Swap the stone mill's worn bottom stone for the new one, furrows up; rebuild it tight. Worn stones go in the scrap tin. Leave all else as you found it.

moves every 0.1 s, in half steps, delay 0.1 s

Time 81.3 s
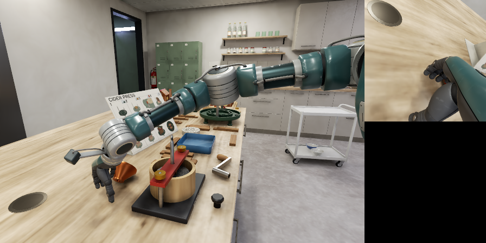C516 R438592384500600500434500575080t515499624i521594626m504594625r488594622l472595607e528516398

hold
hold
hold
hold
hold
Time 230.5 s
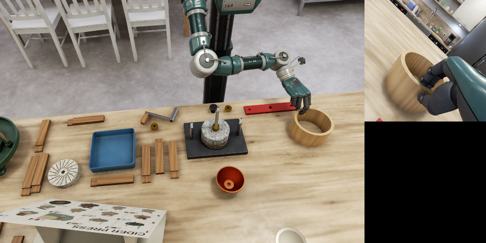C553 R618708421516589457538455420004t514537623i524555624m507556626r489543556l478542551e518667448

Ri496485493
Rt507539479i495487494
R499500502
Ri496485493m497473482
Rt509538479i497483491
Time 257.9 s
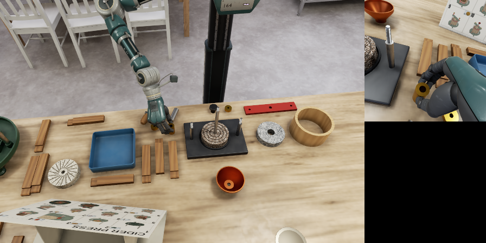C553 R483716408537593496490500400019t515530624i524565625m506564625r490543556l478541551e428635498

hold
hold
Rt502517495i499491498m500491497
Rt501506499i500497499m500497499
Rt500499500i500501500m500501500
Rt500499500i500502500m500502500
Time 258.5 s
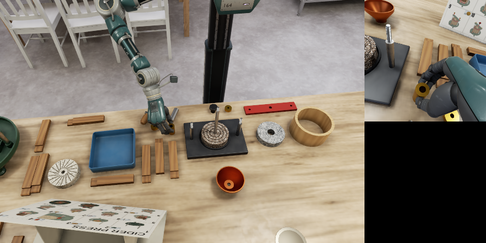C553 R483716408537593496490500400020t515529624i524565625m506563625r490543556l478541551e428635498

R503502502t500499500i500502500m500503500
Rt500498500i500502500m500503500
Rt500494500i500505500m500506500r500499501l500499501
Rt500490500i499509500m500510500r501497503l501498503
Rr500498506l501498505
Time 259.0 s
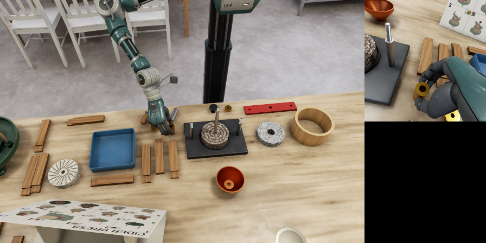C553 R483717408537593496490500400030t515525624i524570625m506569625r490542556l478541552e428636498

Rr500499504
Rr500500503
Rr500500502l500500502
Rr500500502
Rr500500502l500500502
Rr500500502
Rr500500502l501500502
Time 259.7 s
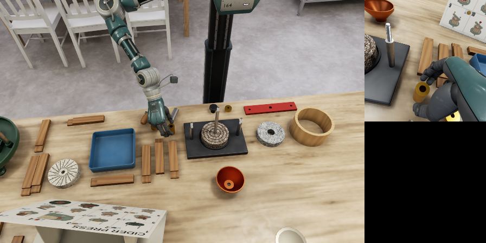C553 R483717408537593496490500400044t515518624i523576625m506576625r490540564l478539558e428636498

Rr500500502
R503496502
R503480502
R502462504
R501452503
R502458504
R503474502
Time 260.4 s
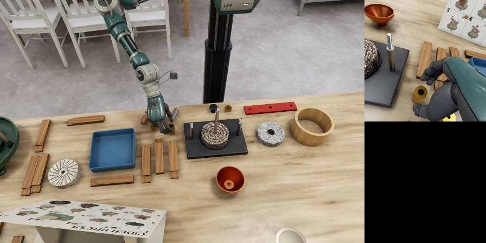C553 R483711408537593496490500400044t515518624i523576625m506576625r490540566l479539559e427632499

hold
hold
hold
Rt500498500i500503500m500501500
Rt500486501i500517498m500510500r500500506l500500501
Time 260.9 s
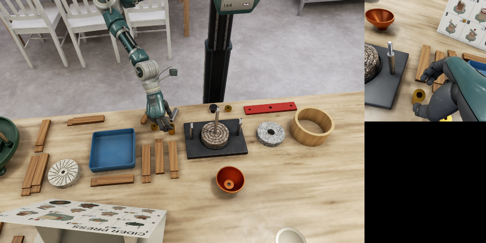C553 R483708408537593496490500400044t515517624i523576625m506576625r490540566l479539559e427631499

Rt499468497i499533493m500526497r498507527l500500515
Rt500456487i498541487m499542489r496544548l496519540
Rt499461483i498535485m498539487r497579537l492560540
Ri498523487r501582510l488582511
Rt501490492i499511493m499515491r498552490l493565487
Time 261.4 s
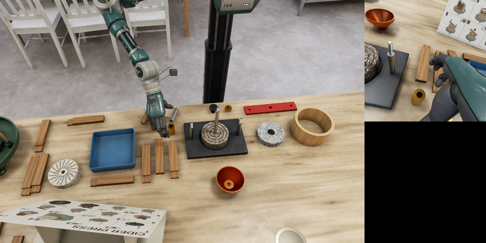C553 R483708408537593496490500400096t514467611i521626610m504623613r488610615l471592605e427631499

Rt501496496l499528483
Rt501498497r499506496l502508492
Rt486506505i502494507m500494508r498494507l498496504
Rt482510507m500494508r498494507
Rt483510505i502494506m500494507r499494507
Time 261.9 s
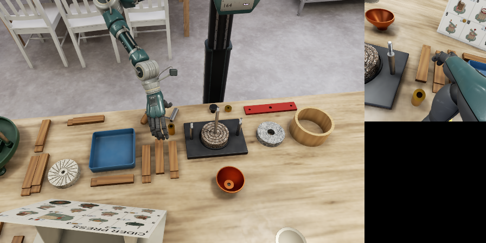C553 R483708408537593496490500400096t508467611i522628611m504628613r487627608l468618592e427631499

Rt492505501i500493506m500493507r500494506
Ri500493505m500493507r500495505
Ri500497502m500496505
Rm500501502
Ri500503498
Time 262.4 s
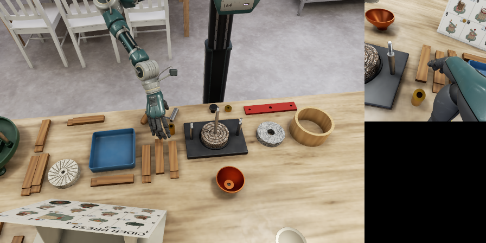C553 R483708408537593496490500400096t496476614i523616619m504621622r486619617l467615595e427631499

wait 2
R517486500
R534472497498500499500
R559454492498500496500e503502485
R573444489496500495500
R584434487496502492500
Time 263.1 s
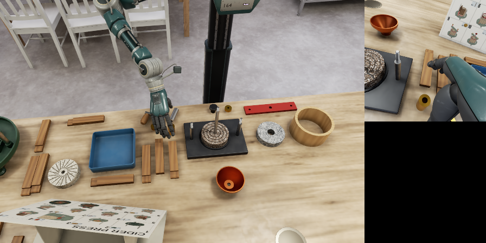C553 R489703407538592496490499401096t496476614i522616620m504622622r486619617l467615595e427631498

R588432488496502492500
R590428489496502492500
R588428488494500491500
R588430488494500491500
R587432487496502492500
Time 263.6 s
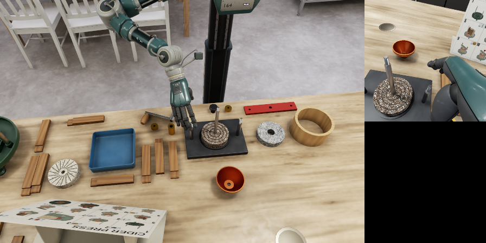C553 R510685403544589491488496401096t496476614i522616620m504622622r486619617l467615595e431637489

R587432487496502492500e535522439
R580438487497502493500
R562452491498500496500
R541468497499500497500
R519484501
